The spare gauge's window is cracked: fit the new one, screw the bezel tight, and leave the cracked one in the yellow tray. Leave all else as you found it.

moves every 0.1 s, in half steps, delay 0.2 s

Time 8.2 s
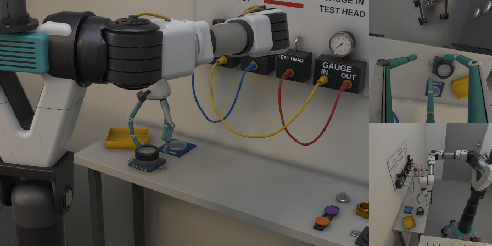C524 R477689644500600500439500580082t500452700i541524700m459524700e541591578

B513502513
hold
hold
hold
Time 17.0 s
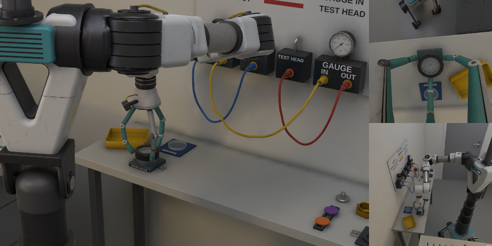C524 R472702655500600500472500596076t500456699i538522699m462522699e537600598

R498498498500642498500
R498498498500642498500e504520491
R498498500502642500500
R498498498502642500500e504520491
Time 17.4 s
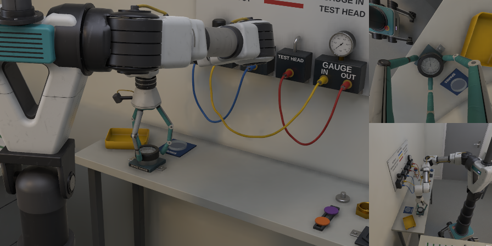C524 R472703655500600500551500586076t500456699i538522699m462522699e538603597

R498498498502644500500
R498498498500636500500
R498498500500598500500
hold
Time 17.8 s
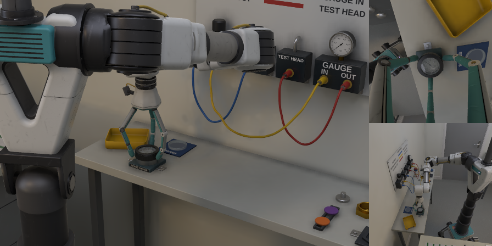C524 R472703655500600500598500521076t500456699i538522699m462522699e538607596

hold
hold
hold
Rt500503500i498498500m502499500
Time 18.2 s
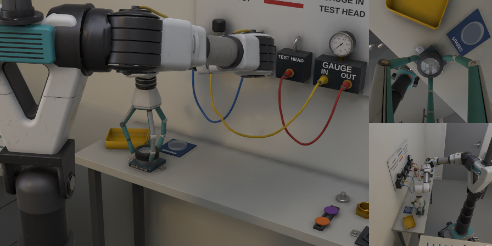C524 R472703655500600500598500478076t500456699i538522699m462522699e538610595

R498496498500498500500t500505500i496497500m504498500
R498496498500488500500t500505500m504497500
R498498498500472500500t500504500i496498500m504498500e502488502
R498498498500434500500t500515497i482490496m519489496
R498498498500398498500t500531492i463479488m538479488
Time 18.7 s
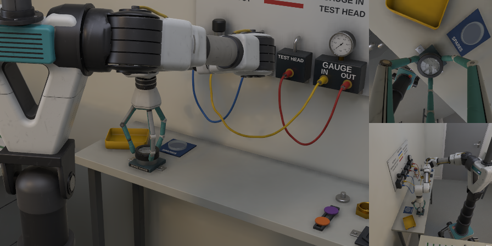C524 R472702655500600500598500480069t500459700i535520699m464521699e538609595

R498498498500372498500t500541487i452472481m550472480e500476508
R498496498500360500500t500536490i457475484m545475483
R500496498500358500500t500530492i461477487m540477486
R500496498500358500500t500527493i465480489m536479488
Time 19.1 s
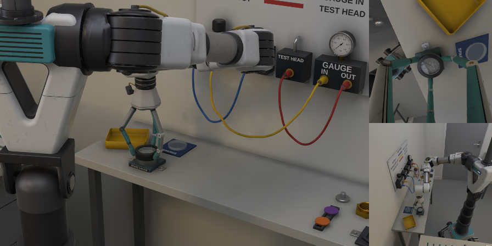C524 R472703655500600500596500528064t500462698i533519699m466520699e538607596

R500496500500358500500t500524494i468482490m533481490e501476506
R500496500500358500500t500523495i469483491m531482491
R500496500500356500500i470483491
R500496500500356500500e496476509
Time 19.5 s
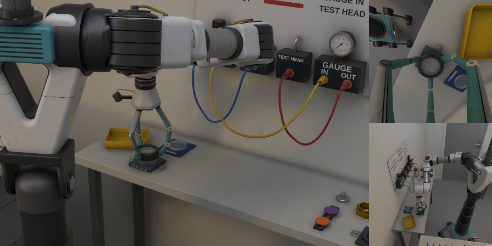C524 R472703655500600500545500589064t500462698i534519699m466520699e538603597

R500496500500356500500i469483491
R500496500500358498500
R498496500500358498500e497478507
R498496500500358498500
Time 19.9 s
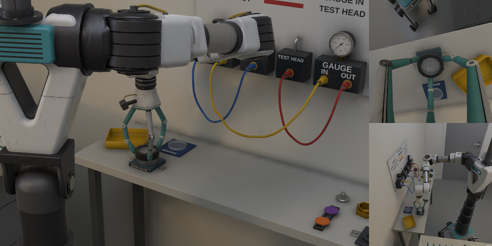C524 R472703655500600500465500594064t500462698i534519699m466520699e537599598

R498496500500358500500
R498496500500356500500e494478509
R498496500500356500500
R498496500500356498500
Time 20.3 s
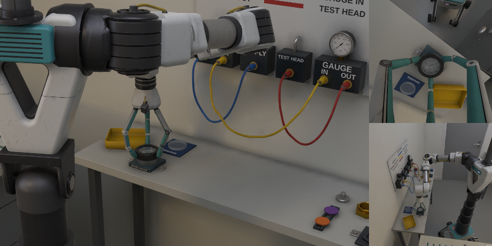C524 R472702655500600500408500539064t500462698i533519699m466520699e537596599

R498496500500358498500
R498496500500358498500e495478507
R498496500500358500500t500522495i470483491m530483491
R498496498500358500500
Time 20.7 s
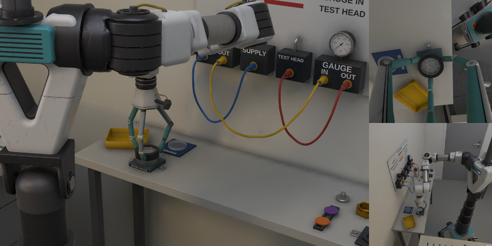C524 R472702655500600500409500458064t500462698i533520699m466520699e536593601

R498496498500358500500
R498496498500356498500m532483491e495484505
R498496498500356498500
R498496498500356500500e495480505
